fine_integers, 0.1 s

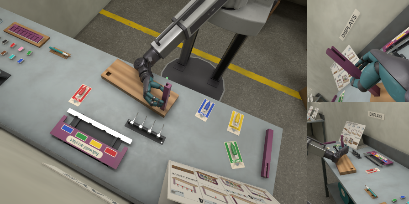R 669 -31 125, 10 99 4, 99 -10 12, 34, tips 16 22 122, 21 72 123, 3 71 123, -13 69 119, -27 68 108. Base. Camera 1036 84 820, -42 -19 -89, -49 87 5
66897,-3101,12541,-12010,-12272,-13866,3395,1559,2228,12170,2143,7180,12291,337,7067,12283,-1296,6892,11948,-2695,6787,10808,0,0,0

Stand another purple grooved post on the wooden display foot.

66888,-3103,12552,-12007,-12269,-13868,3616,1569,2126,12167,2071,7248,12291,340,7261,12278,-1295,7402,11945,-2710,7503,10803,-8,18,0
